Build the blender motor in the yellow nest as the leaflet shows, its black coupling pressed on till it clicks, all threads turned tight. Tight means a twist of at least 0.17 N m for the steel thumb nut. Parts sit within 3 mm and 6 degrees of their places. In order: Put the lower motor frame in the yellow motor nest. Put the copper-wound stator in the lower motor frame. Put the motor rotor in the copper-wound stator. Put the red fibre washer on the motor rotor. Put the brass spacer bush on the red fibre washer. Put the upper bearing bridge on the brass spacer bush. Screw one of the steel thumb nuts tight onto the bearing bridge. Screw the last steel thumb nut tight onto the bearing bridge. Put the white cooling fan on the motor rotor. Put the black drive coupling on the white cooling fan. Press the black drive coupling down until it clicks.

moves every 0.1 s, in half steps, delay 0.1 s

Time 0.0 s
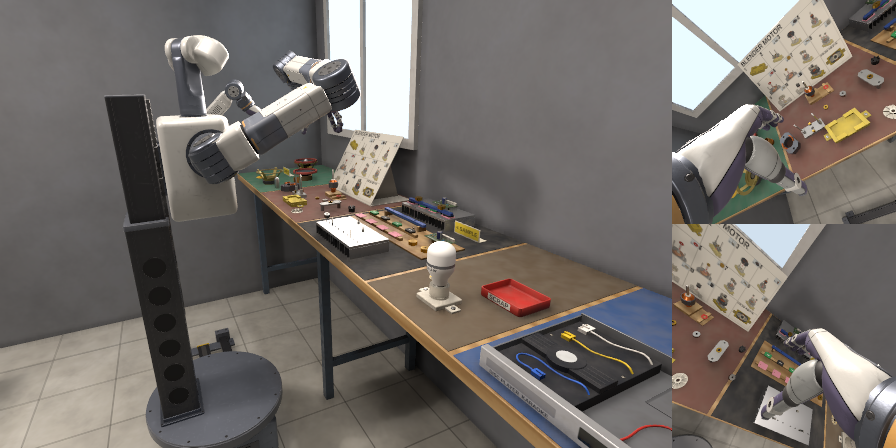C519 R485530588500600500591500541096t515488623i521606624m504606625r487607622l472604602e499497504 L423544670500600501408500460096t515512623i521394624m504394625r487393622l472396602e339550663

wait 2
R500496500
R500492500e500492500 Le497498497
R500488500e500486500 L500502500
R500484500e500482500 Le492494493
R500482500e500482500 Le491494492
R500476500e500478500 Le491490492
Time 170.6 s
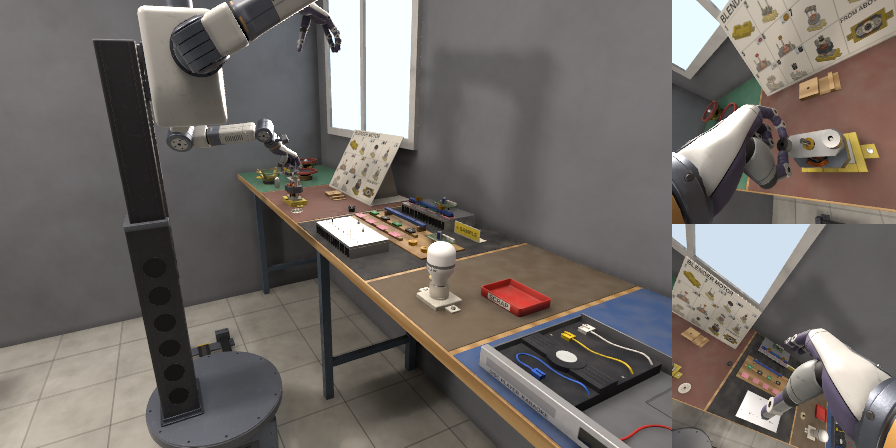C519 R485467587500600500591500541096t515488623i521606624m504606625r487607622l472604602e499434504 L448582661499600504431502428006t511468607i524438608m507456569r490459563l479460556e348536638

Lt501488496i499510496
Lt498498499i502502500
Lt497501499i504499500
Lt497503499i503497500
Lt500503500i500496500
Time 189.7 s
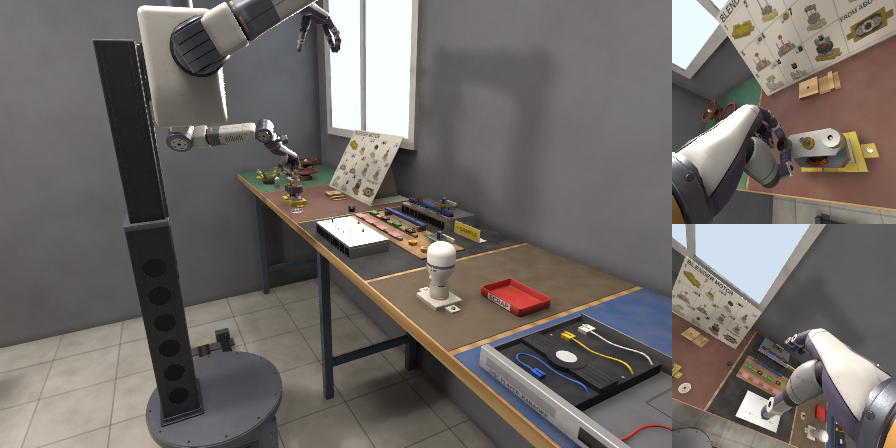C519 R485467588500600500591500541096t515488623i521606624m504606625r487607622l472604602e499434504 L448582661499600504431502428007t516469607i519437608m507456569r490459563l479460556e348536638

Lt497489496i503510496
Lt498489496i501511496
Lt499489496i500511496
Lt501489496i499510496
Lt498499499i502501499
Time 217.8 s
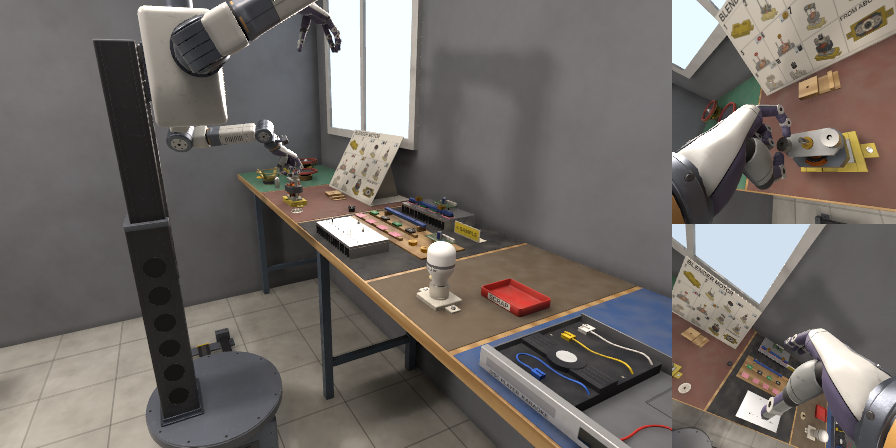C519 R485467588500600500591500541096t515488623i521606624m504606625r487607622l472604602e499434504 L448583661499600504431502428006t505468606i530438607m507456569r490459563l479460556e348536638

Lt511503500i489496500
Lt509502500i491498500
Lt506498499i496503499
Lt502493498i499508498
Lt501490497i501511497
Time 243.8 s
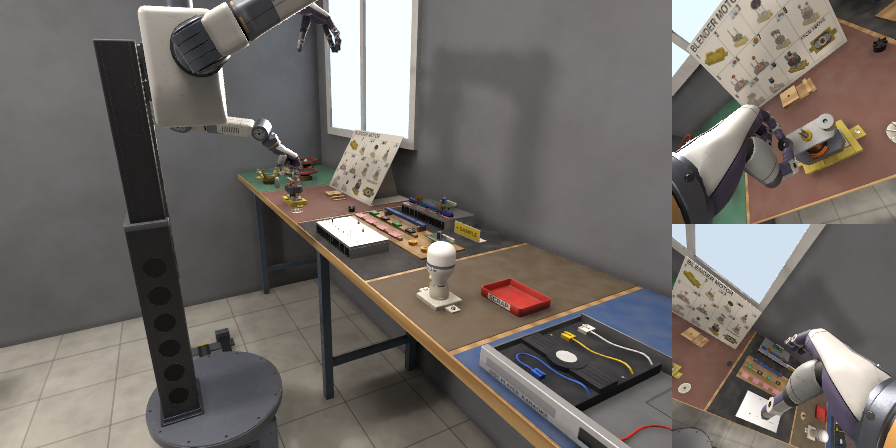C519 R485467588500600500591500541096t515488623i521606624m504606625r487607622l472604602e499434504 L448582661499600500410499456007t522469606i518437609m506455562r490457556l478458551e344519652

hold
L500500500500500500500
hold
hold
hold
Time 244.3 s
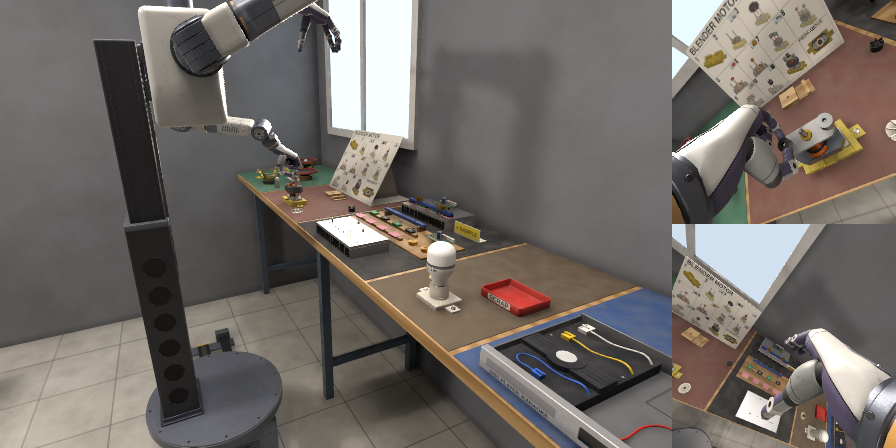C519 R485467588500600500591500541096t515488623i521606624m504606625r487607622l472604602e499434504 L448582661500600501410500457008t521469606i518437609m506455562r490457556l478458551e344519653

hold
Lt497486493i503518489
L500502500t497493497i502509496
Lt500501500i499500500
Lt500503500i497497500
Lt501505500i499495500
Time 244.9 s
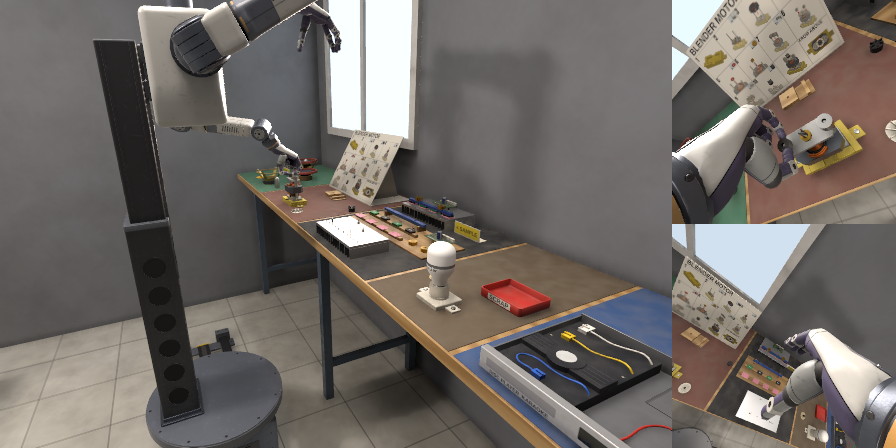C519 R485467587500600500591500541096t515488623i521606624m504606625r487607622l472604602e499434504 L448582661500600501410500457008t521469607i519437609m506455562r490457556l478458551e344519653

L499500502t498506501i498494499m500501504r500501502l500501501
L500488500t497503500m500502507r500502506l501502505
L500478500t497501500i499499499m500502507r500501505l500501504
L501480498m500500506r500501503l500501503
Lt498500500m500499505r500500502l500500502
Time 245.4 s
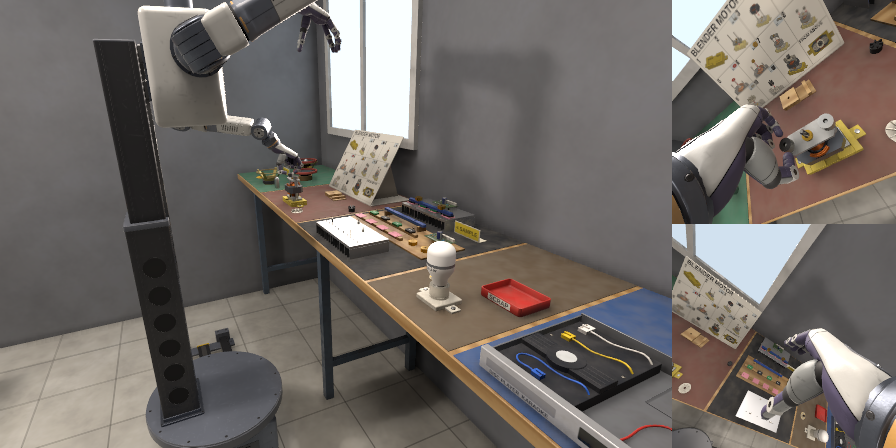C519 R485467588500600500591500541096t515488623i521606624m504606625r487607622l472604602e499434504 L448581661500600501409500458016t519475607i517430608m506457569r490459561l479460555e344517653

Lr500500502
Lr500500502l500500502
Lm500500501r500500502
Lt501500501i500499502
Lt501506508i498492510
Lt500519516i497478516r500500501l501500501
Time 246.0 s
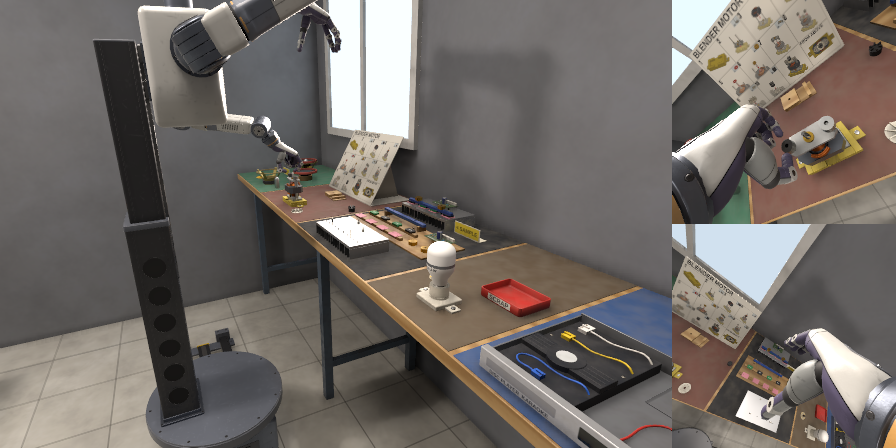C519 R485467588500600500591500541096t515488623i521606624m504606625r487607622l472604602e499434504 L448579661500600501409500458016t517475607i517431608m506457574r490459564l478460558e344517654

Lt499530515i499471513r500501501
Lt498529507i501478505r500501501
Li501487499r500501501l500501501
Lt498508499r500500501
Lt499503499
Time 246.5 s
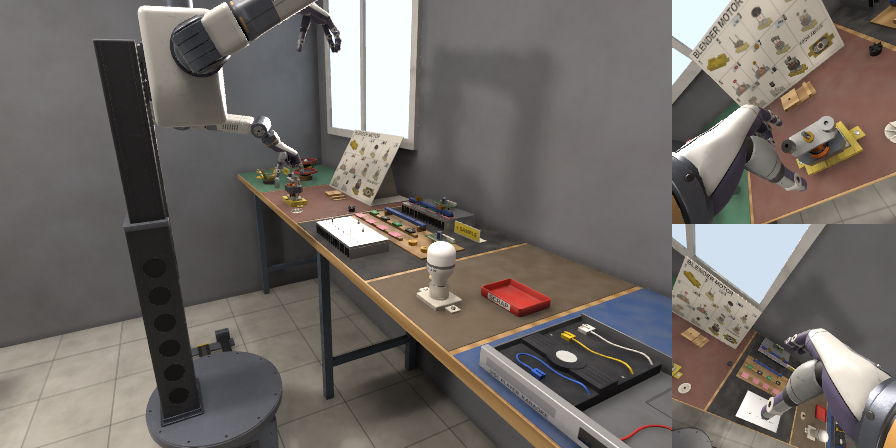C519 R485467588500600500591500541096t515488623i521606624m504606625r487607622l472604602e499434504 L448579661500600501409500458067t516510624i515398624m506456574r490460566l479461559e344517654

hold
Li500499500
L498500499t500494501i500505501
L505496476500504500500t500483502i500518502
L513490445500510500500t500484501
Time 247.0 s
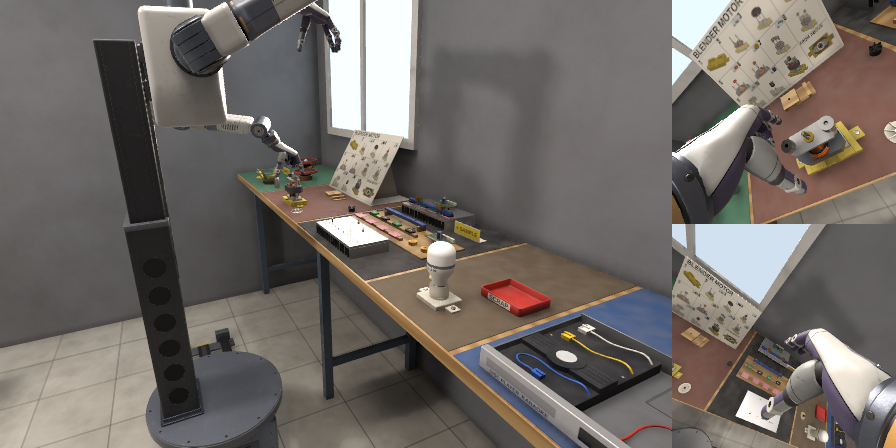C519 R485467588500600500591500541096t515488623i521606624m504606625r487607622l472604602e499434504 L448579660500600501409500458066t515508624i515399625m506456574r490460566l478461559e344517654

L522484411500516500500t500488500i500513500
L527482390500518500500t500490500i500504500
L530488380500520500500i500505500
L530500380500522500500t500497500i500503500
L527526393497522500500t501490499i501511499m500500498r500500498l501499499
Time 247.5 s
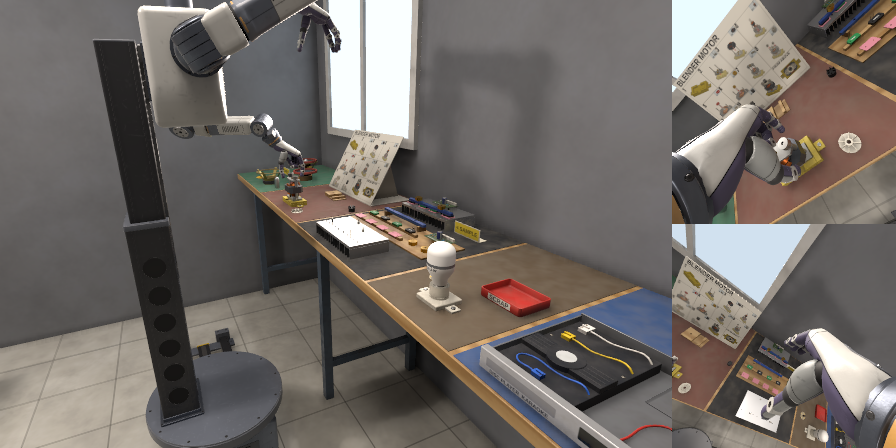C519 R485467588500600500591500541096t515488623i521606624m504606625r487607622l472604602e499434504 L454576637500600501404500470038t515489625i515416625m506456574r490460566l478461559e348525650

L522552408497520500500t500499500i500503500m501500500r499500500l501500500
L515576434497518500500i500499500m500500501r500500501
L510586458500516500500m500500501r500500501l500500501
L503580481500512500500
L500566494500508500500
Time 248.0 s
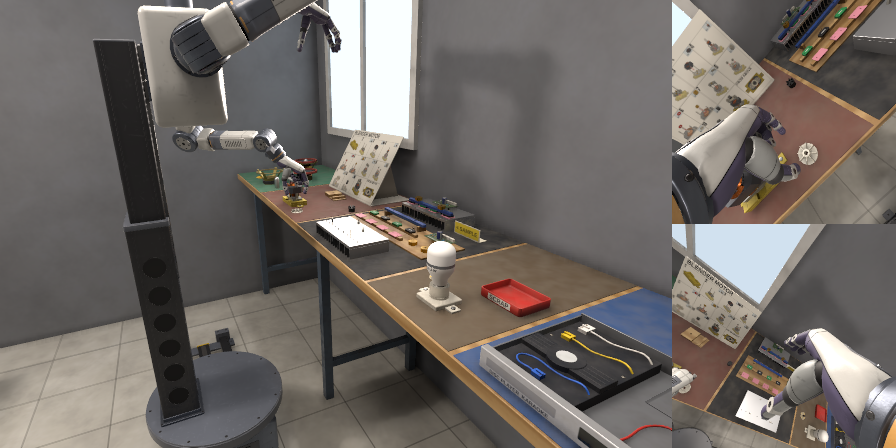C519 R485467588500600500591500541096t515488623i521606624m504606625r487607622l472604602e499434504 L458591620500600500401500486035t515488625i515419625m506457574r490460566l479461560e354537641

L498540499
L500518500
hold
L500500500
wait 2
L500518500500502500500
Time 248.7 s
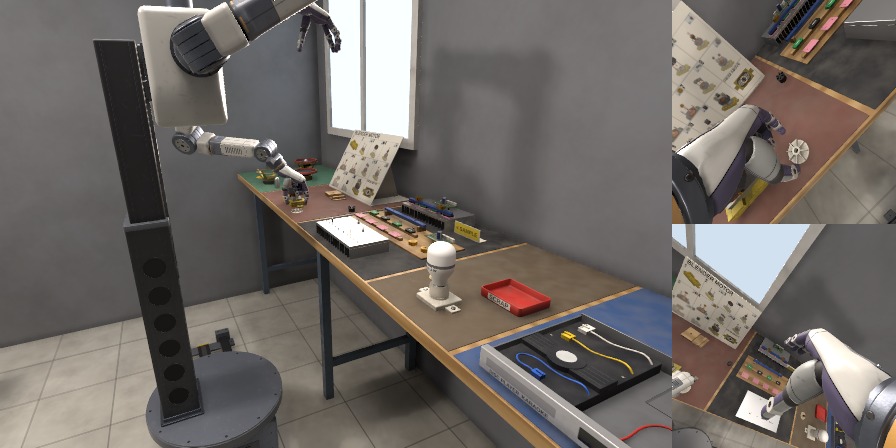C519 R485467588500600500591500541096t515488623i521606624m504606625r487607622l472604602e499434504 L458598619500600500401500488035t515488625i515419625m506456574r490460566l479461560e355539639

L500534500
L500540500
L500532500
L500518500
hold
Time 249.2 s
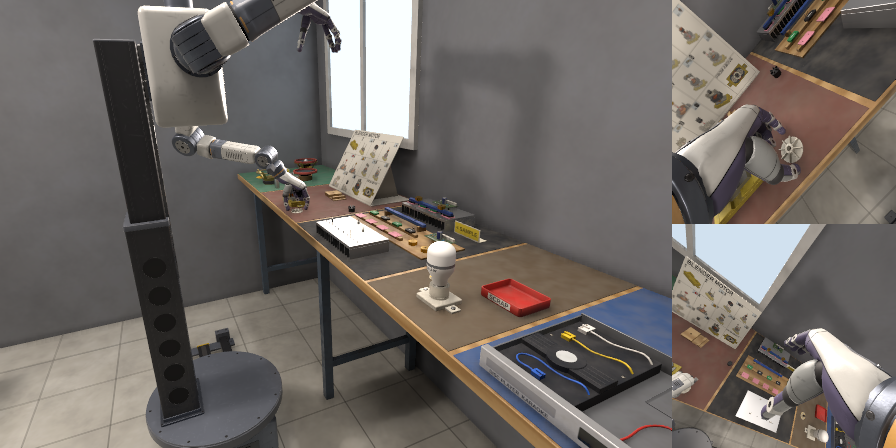C519 R485467588500600500591500541096t515488623i521606624m504606625r487607622l472604602e499434504 L458605619500600500401500489035t515488625i515419625m506456574r490460566l479461560e355540637

L500500500
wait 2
Lt500487500i500512500
hold
Lt500488500i500512500
Lt500489500i500512500
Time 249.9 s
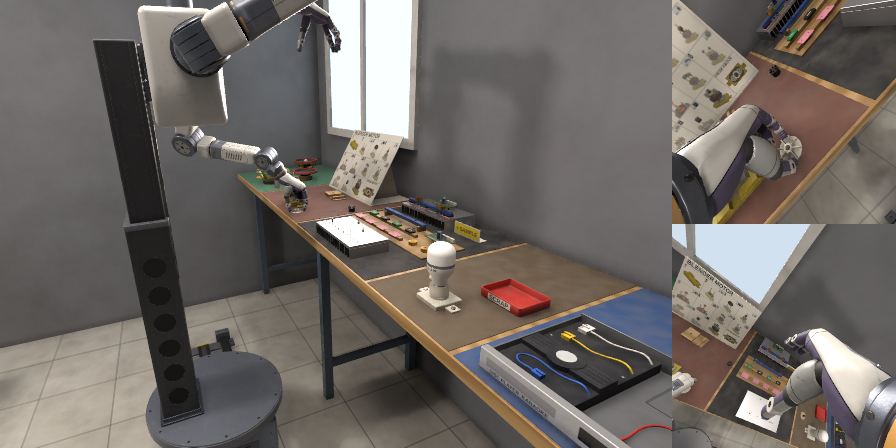C519 R485467588500600500591500541096t515488623i521606624m504606625r487607622l472604602e499434504 L458606619500600500401500489019t515477625i515429625m506457574r490460566l479461560e355540637

Lt500497500i500505500
Lt501494498i501507498m500500499r500500499l500500499
Lt501490497i502510497m500500497r500500497l500500497
Lt501489497i501510497l501500497
Lm500500497r500500497
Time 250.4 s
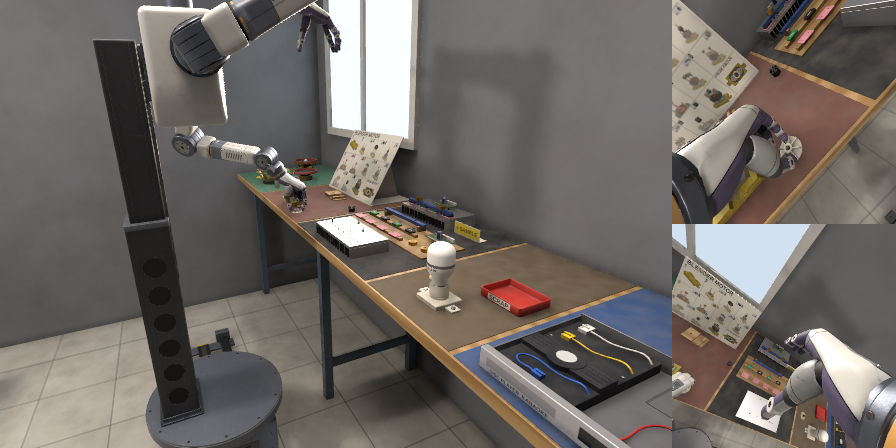C519 R485467588500600500591500541096t515488623i521606624m504606625r487607622l472604602e499434504 L458606619500600500401500489013t515473625i516434625m506456572r490460564l479461558e355540637

Lm500500497r500500497l501499497
L500488500m500500497r500500497
L499468502498502499500m500500497r500500497l500500498
L500440506498506499500m500500497r500500497l500500498
L499418510500508500500
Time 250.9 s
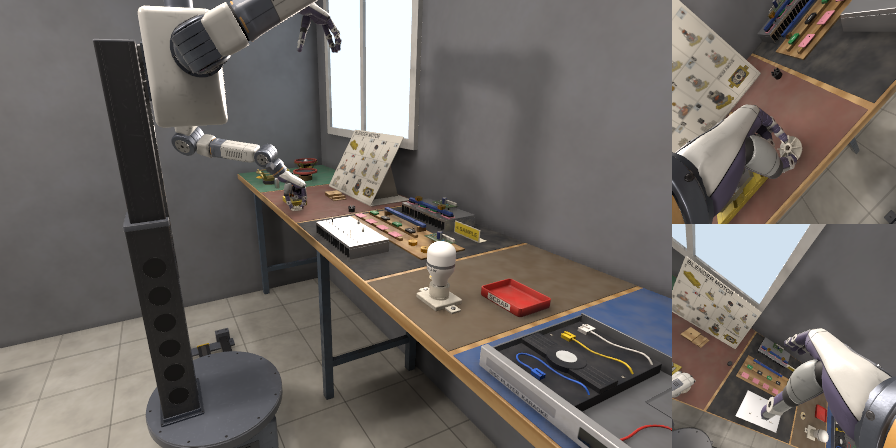C519 R485467588500600500591500541096t515488623i521606624m504606625r487607622l472604602e499434504 L458602619500600500401500490013t515473625i515433625m507456568r490460560l479460554e355540637

L500402518500510500500m500500497r500499498l500499498
L495394530500512500500
L493396550500514500500
L490404566500514500500m500499498r499499499l500499499
L487420582500512500500
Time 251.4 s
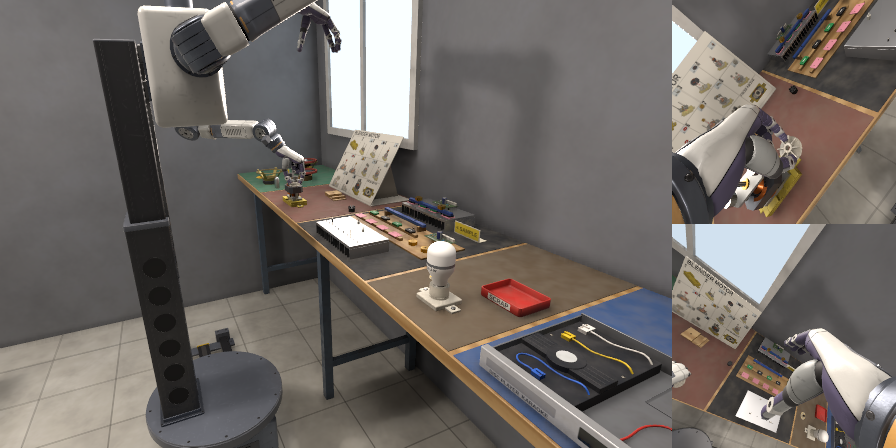C519 R485467587500600500591500541096t515488623i521606624m504606625r487607622l472604602e499434504 L457578627500600500400500499013t515473625i515433625m507456564r490459558l479459552e354527651

L484438595500512500500
L482464596500512500500r500499499
L483486592499512502500
L488510572499508502500
L493528544498504499500
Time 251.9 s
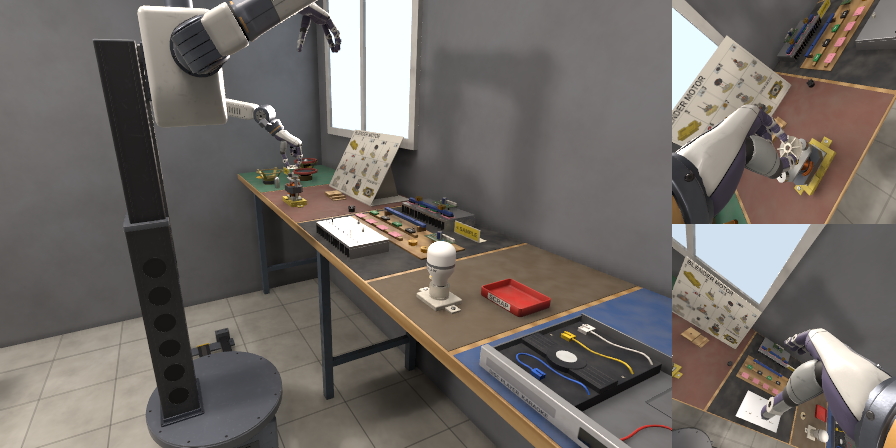C519 R485467588500600500591500541096t515488623i521606624m504606625r487607622l472604602e499434504 L453568648500600500400500510014t515473625i515433625m507455563r490458556l478458551e350501665

L497532519498502499500
L498520506
L500506500
hold
hold
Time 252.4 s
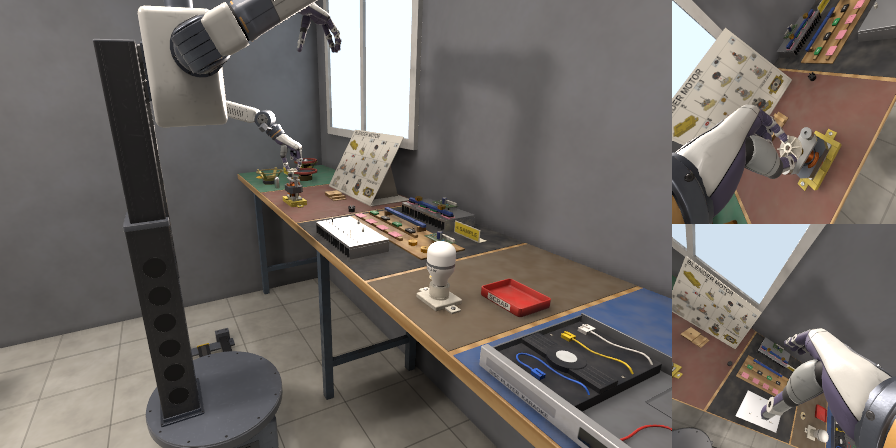C519 R485467588500600500591500541096t515488623i521606624m504606625r487607622l472604602e499434504 L452572652501600499401501511014t515473625i515433625m507455563r490458556l478458551e350500665

hold
L501502498502500501500
L500502497
L500502497500500503500
L500502497
L501508498
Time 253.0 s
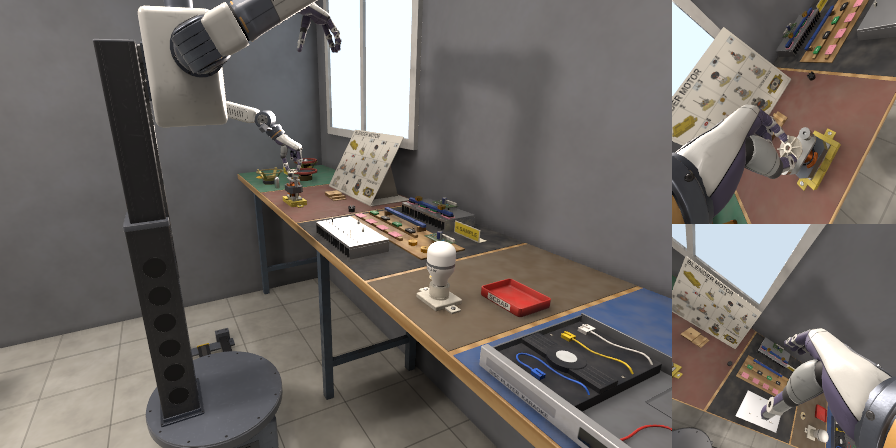C519 R485467588500600500591500541096t515488623i521606624m504606625r487607622l472604602e499434504 L452573652499600500401499511014t515473625i515433625m507455563r490458556l478458551e350501665

L500514500
L499520502
L500524500
L498530499
L498534499
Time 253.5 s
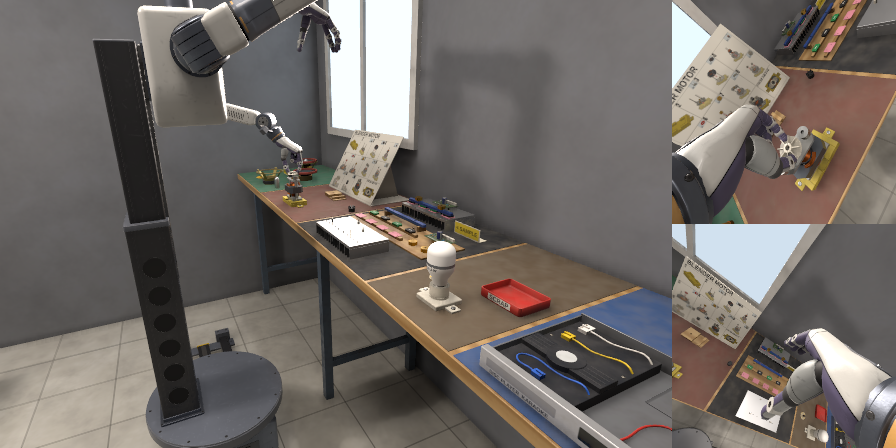C519 R485467587500600500591500541096t515488623i521606624m504606625r487607622l472604602e499434504 L453575652499600500401499511014t515473624i515433625m507455563r490458556l478458551e351503664

L497536500
L499530502
hold
hold
hold
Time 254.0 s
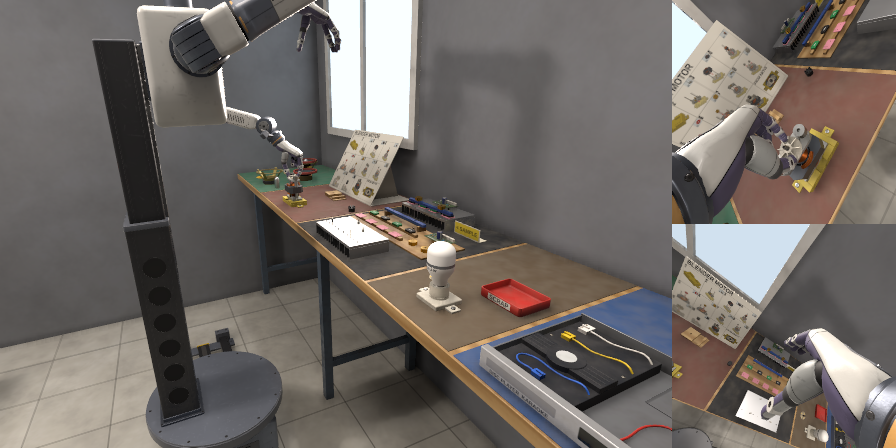C519 R485467587500600500591500541096t515488623i521606624m504606625r487607622l472604602e499434504 L453579652500600500401500511014t515474624i515434625m507455563r490458556l478458551e351506663

hold
L499510502r500499499
L500502500t501492498i501506499m500500503r500500501l500501501
L500500500t501499499i501500500m500501506r500501504l501502505
Lt500503500i500495500m500501510r500502509
L500490500t500504500i500494500l501501506
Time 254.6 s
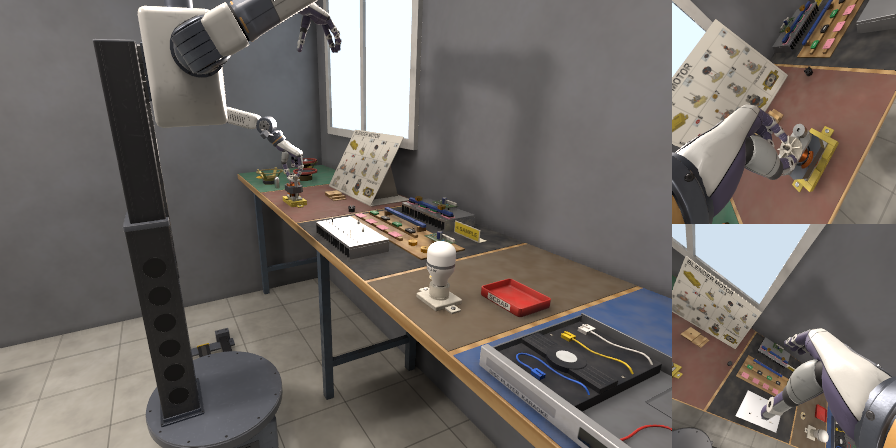C519 R485467588500600500591500541096t515488623i521606624m504606625r487607622l472604602e499434504 L453579652499600500401499511014t515474624i515434625m507456567r490459559l479460554e351506663

L500480500
L500480500t500503500m499500502r500500502l500500502
Lt500501500l500500501
L500498500i500501500l500500501
hold
hold
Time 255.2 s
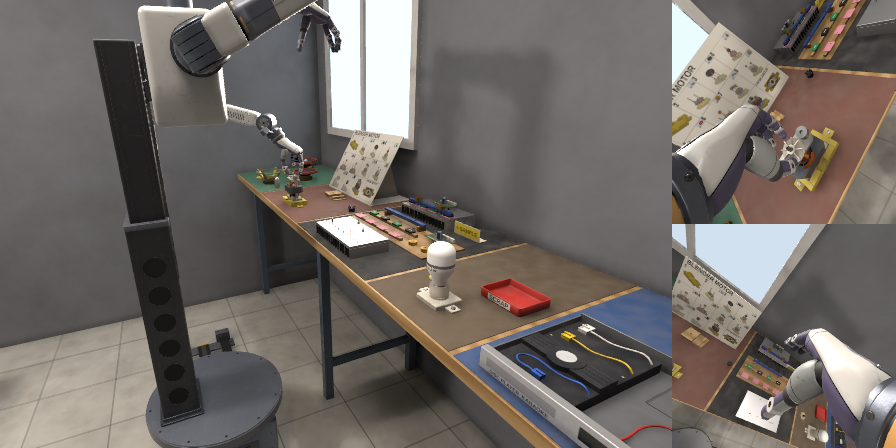C519 R485467588500600500591500541096t515488623i521606624m504606625r487607622l472604602e499434504 L453576652499600500401499511021t515478624i515428625m506457574r490460566l479461559e351504664

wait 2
Lt500503501i499495501
Lt500513502i499484502
Lt500525501i499473500
Lt501528498i501473497
Lt501520497
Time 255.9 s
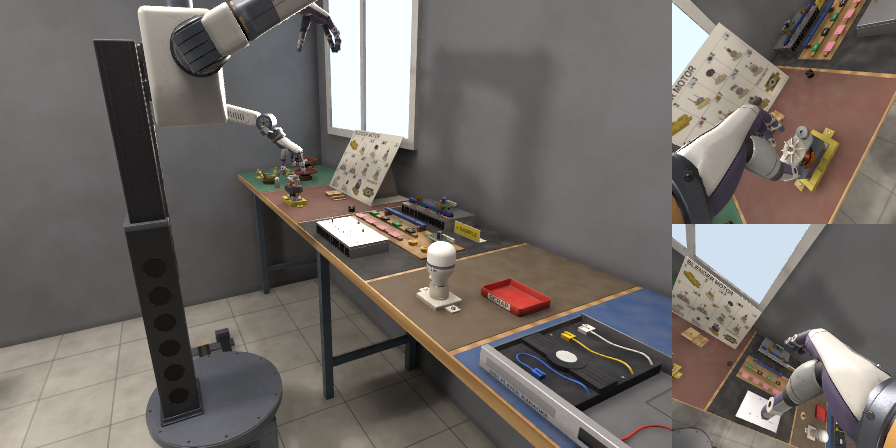C519 R485467588500600500591500541096t515488623i521606624m504606625r487607622l472604602e499434504 L453576652499600500401499511051t515498626i514406627m506457574r490460566l479461559e351504664

hold
Lt500504499
hold
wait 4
L526496486500496500500t500489501i500515501
L552492468500492500500t500487501i500518497
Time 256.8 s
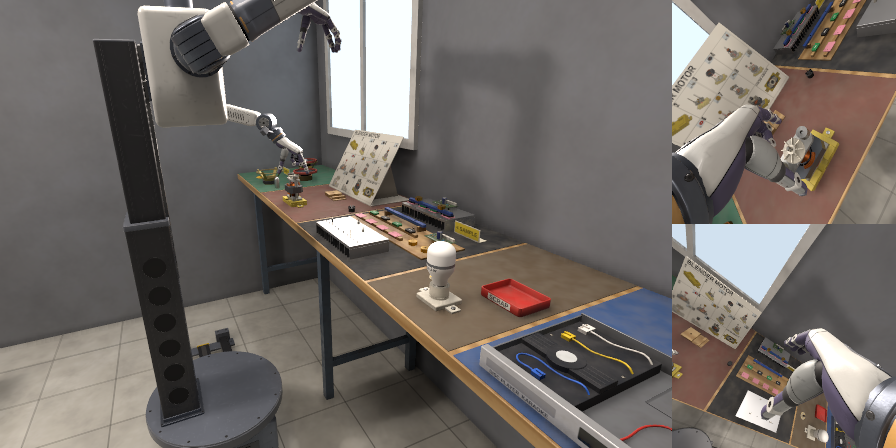C519 R485467588500600500591500541096t515488623i521606624m504606625r487607622l472604602e499434504 L453576652499600500401499511071t515512623i516395624m506457574r490460566l479461559e351504664

L579496449500490500500t500486501i500515493
L591506444500488500500i501514484
L598516440501486498500i501511487
L599522438501484498500t500500497i501509492
L595528440501484498500t501495493i500502498
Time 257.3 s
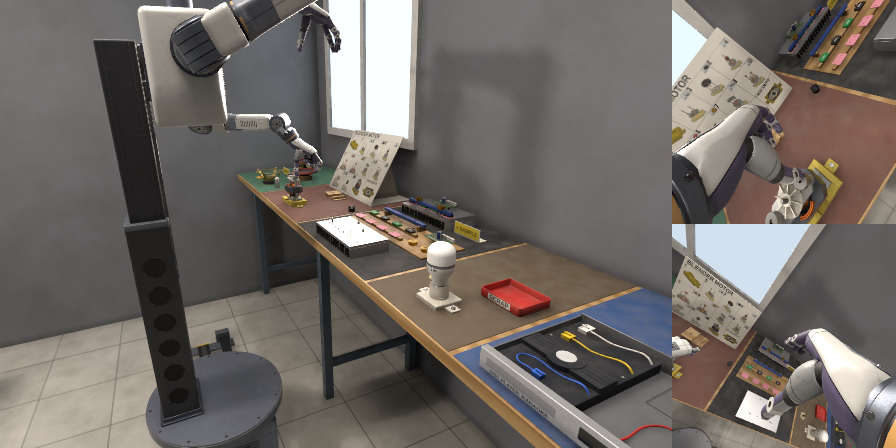C519 R485467588500600500591500541096t515488623i521606624m504606625r487607622l472604602e499434504 L471576641499600500400499502041t515496625i516423610m506457574r490460566l479461559e366524657

L597534441500484500500t501489485i500502500
L594538441500486500500t500489484i500501500
L594542441501486498500t500491489
L588546444501486498500t499501502i500503499
L584550446501486498500t500496501i501507497m500500498r500500498l500500498
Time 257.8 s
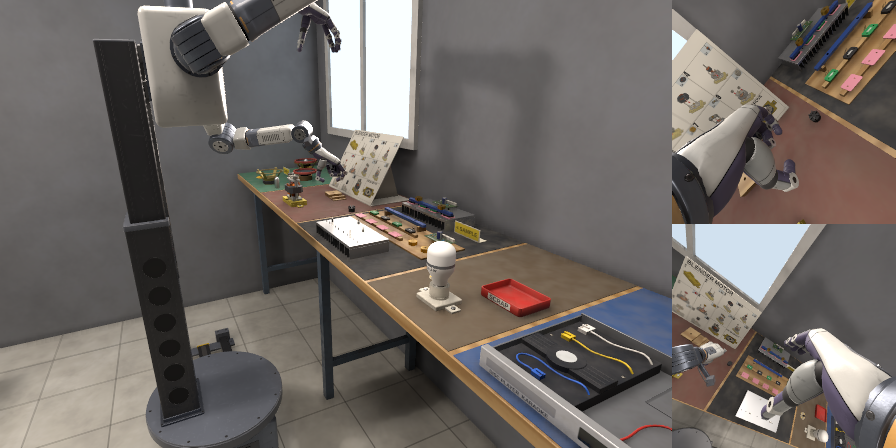C519 R485467588500600500591500541096t515488623i521606624m504606625r487607622l472604602e499434504 L494584626499600500401499490026t516483608i517426608m506457574r490460566l479461559e389541642

L574552455501486498500t500498497i500501499m501500500r500501500l501500500
L560554462501488498500t501491494i501504499m500500499r500500499l500500499
L537552479501492498500t501488494i501508497m500500497r500500497l500500498
L518548489501496498500t500501500i499496501m500500501r500500501l500500501
L504532498r500500502
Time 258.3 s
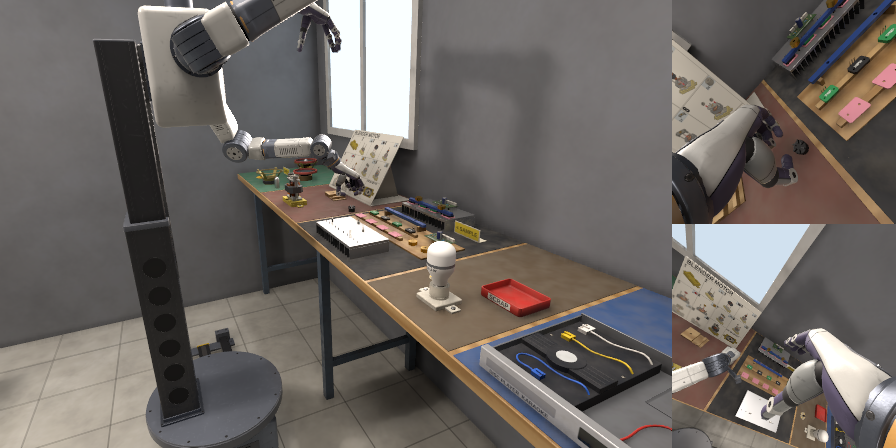C519 R485467587500600500591500541096t515488623i521606624m504606625r487607622l472604602e499434504 L510597616500600500402500480014t517475605i518434605m506457572r490460564l478461558e405547627

hold
hold
hold
hold
L500518500500498500500
L500534500
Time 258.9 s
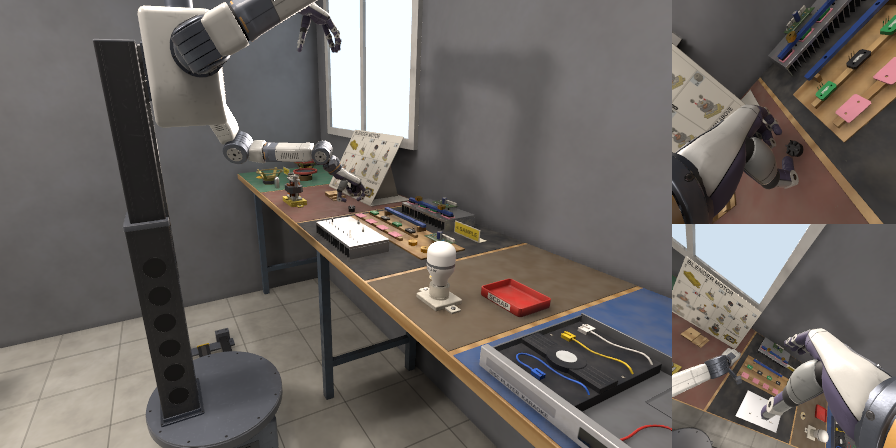C519 R485467588500600500591500541096t515488623i521606624m504606625r487607622l472604602e499434504 L511601616500600500402500479023t516480606i516427607m506457574r490460566l479461560e405547625

L498542499
L500532500
L498520499
hold
hold
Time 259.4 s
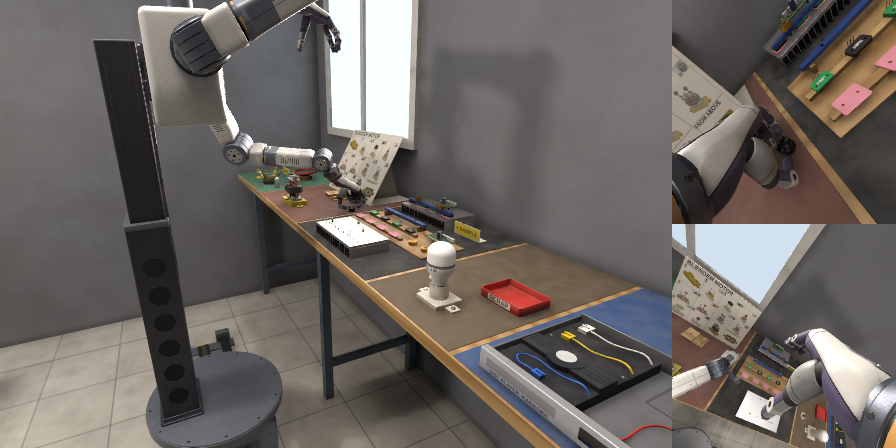C519 R485467588500600500591500541096t515488623i521606624m504606625r487607622l472604602e499434504 L511608616500600500402500478023t516480606i516427607m506457574r490460566l479461560e406548623

hold
hold
Lt501488500i501511501
hold
Lt501490500i502511500
Lt500498499i501503498
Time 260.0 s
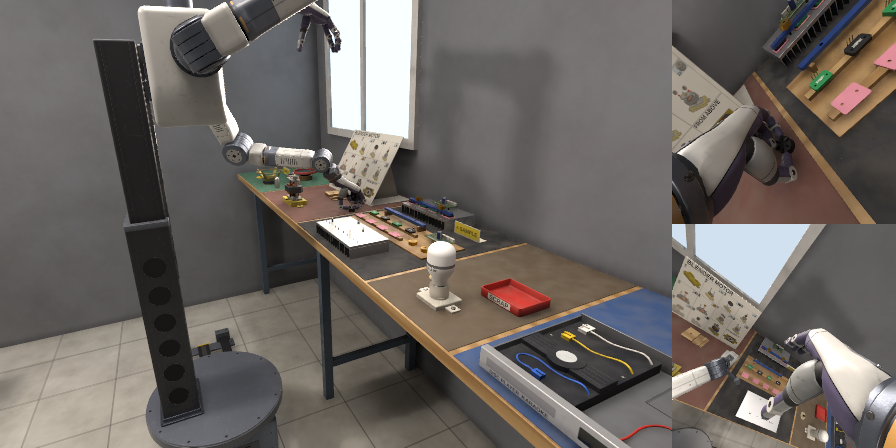C519 R485467588500600500591500541096t515488623i521606624m504606625r487607622l472604602e499434504 L511608616500600500402500478012t517472607i517434609m506457574r490460566l479461560e406548623

L500502500499500502500t500495496i502511493m500500498r500500498l500500498
Lt501487492i503517489m500500497r500500497l501500497
Lt502484492i503518490m500500497r500500497
L500498500t503482491i504520490m500500497r500500497l501499497
L499488502t503481492m500500497r500500497
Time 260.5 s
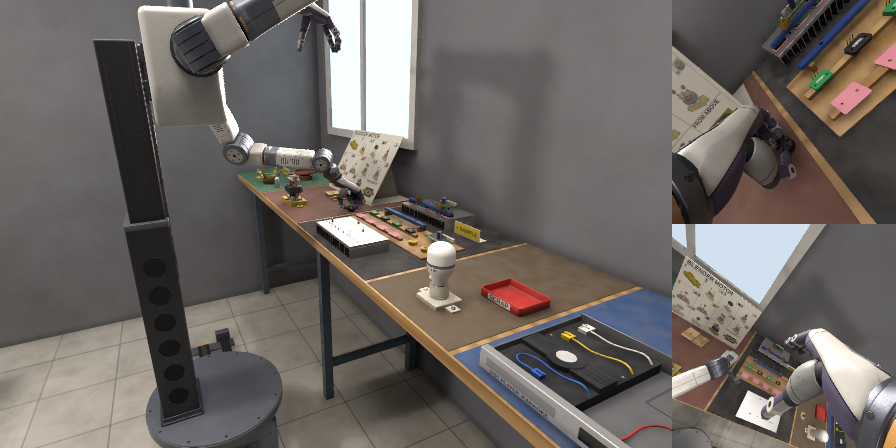C519 R485467588500600500591500541096t515488623i521606624m504606625r487607622l472604602e499434504 L511608616500600500402499478010t517471605i520437607m506457571r490460563l479461557e406548623

L495470503m500500497r500500497l500500498
L481452513m500500497r500500497l500500498e476492530
L459442525500502500500
L436440543500504500500m500500497r500499497l500499498
L423440549
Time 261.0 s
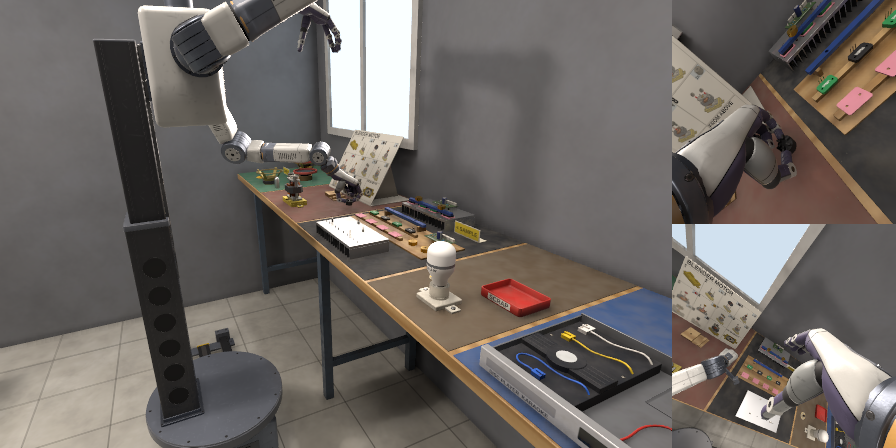C519 R485467587500600500591500541096t515488623i521606624m504606625r487607622l472604602e499434504 L507600618500600500402500478009t518471606i518437608m506457567r490460559l479460553e402547628

L414442553500504500500
L413444554m500499498r499499499l500499499
L412448556499504502500
L412450556
L410452557499504502500m500499499r500498499
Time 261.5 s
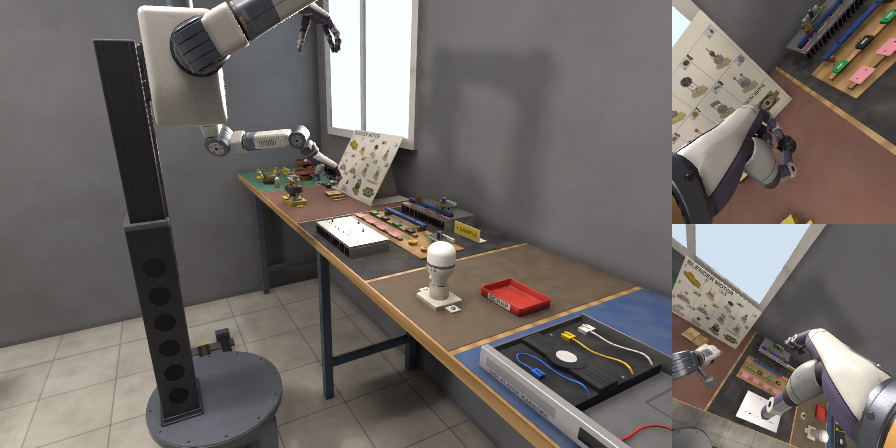C519 R485467588500600500591500541096t515488623i521606624m504606625r487607622l472604602e499434504 L487586631500600500402500481009t518471606i518437608m506456563r490459557l478458551e381541642

L410454557
L409456559500504500500
L410460557
L416466554e418398548
L425474549500502500500
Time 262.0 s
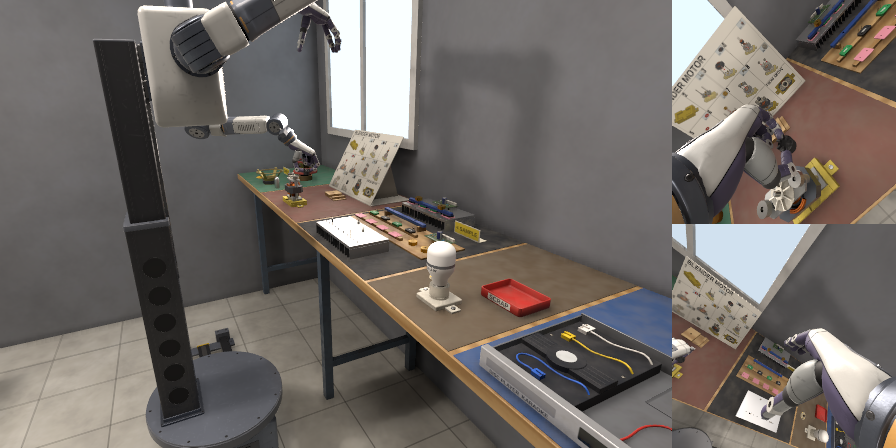C519 R485467588500600500591500541096t515488623i521606624m504606625r487607622l472604602e499434504 L465575645500600500401500484010t518471606i518437608m506455562r490457556l478458551e359524655

L442490539
L462512525499502502500
L479520511
L493514505
hold
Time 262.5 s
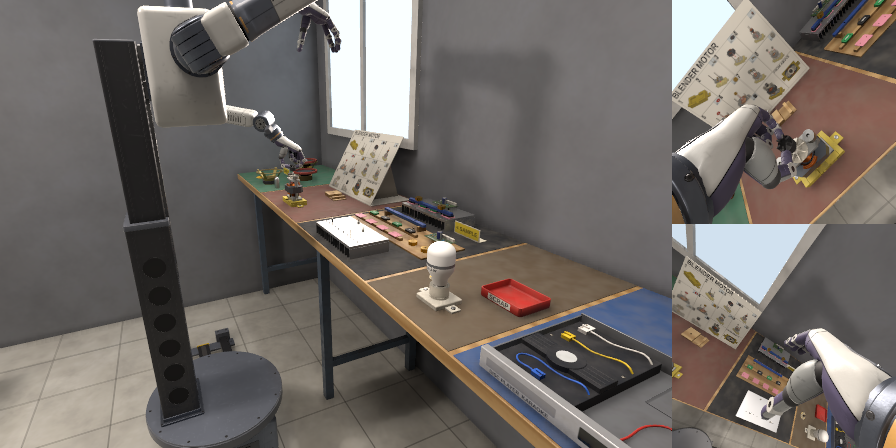C519 R485467588500600500591500541096t515488623i521606624m504606625r487607622l472604602e499434504 L452574653500600500401500485010t518471606i518437608m506455562r490457556l478458551e348507661

hold
hold
hold
L500504503495500490500
L500506506490500484500
L499506504491500486500
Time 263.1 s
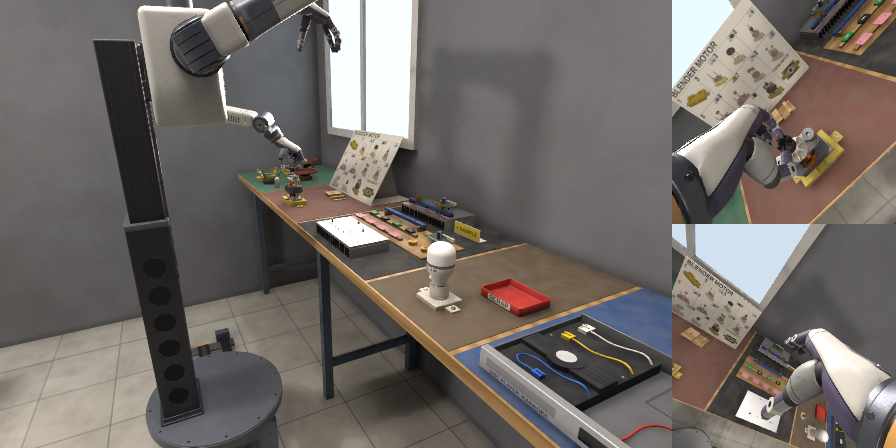C519 R485467588500600500591500541096t515488623i521606624m504606625r487607622l472604602e499434504 L452575653501600499401501485010t518471606i518437608m506455562r490457556l478458551e348507661

L500504503
L500510500
L500518500
L500524500
L498528499
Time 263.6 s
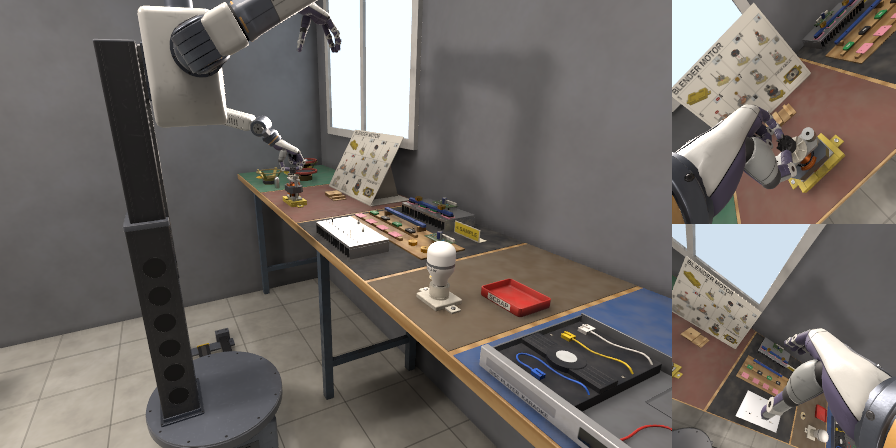C519 R485467588500600500591500541096t515488623i521606624m504606625r487607622l472604602e499434504 L453577653507600495401507485010t518471606i518437608m506455562r490457556l478458551e346506661

L498532499
L500532497
L501522498t502481491i503518491
L500514494t503483493i503515494
Lt502489496i501508497
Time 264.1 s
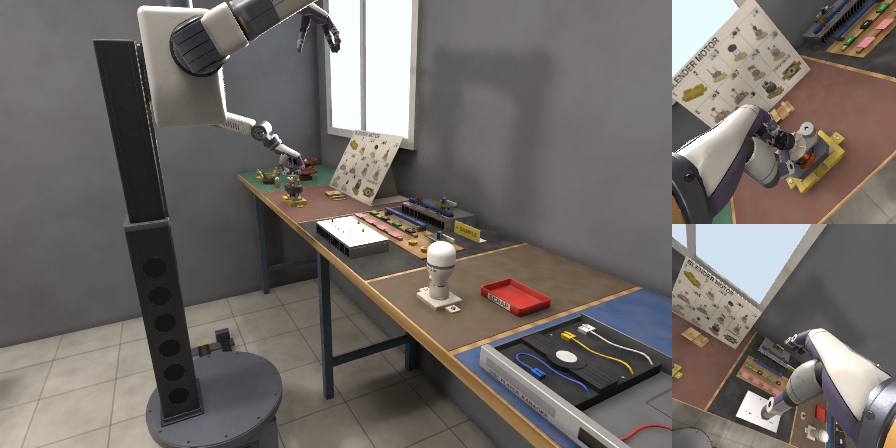C519 R485467588500600500591500541096t515488623i521606624m504606625r487607622l472604602e499434504 L452582654507600494401506485000t517462602i520449602m506455562r490457556l478458551e347509659

Lt502493498i501508498m500499498r500499498l500499498
Lt502497500i501505500
Lt501502501i500502501m500499497r500499498
Lt500506502i499498502m500500499
Lm500502504r500501503l501501502
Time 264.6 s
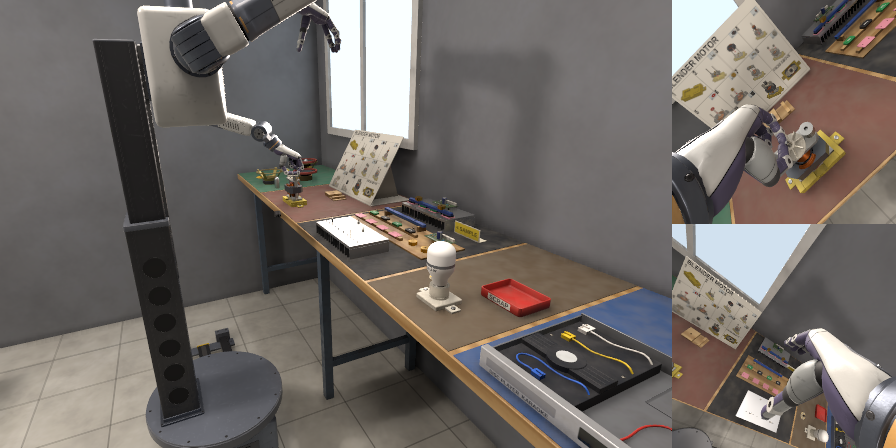C519 R485467588500600500591500541096t515488623i521606624m504606625r487607622l472604602e499434504 L453582654508600495401507485000t518460604i520449605m506454560r490456554l478457549e347510659

Li499497503m500502507r500502505l501502505
Lm500502508r500502506l501502506
Lt501503502m500501506r500502505l501502505
L498508496m500500505r500501504
Lr500501503l500501502
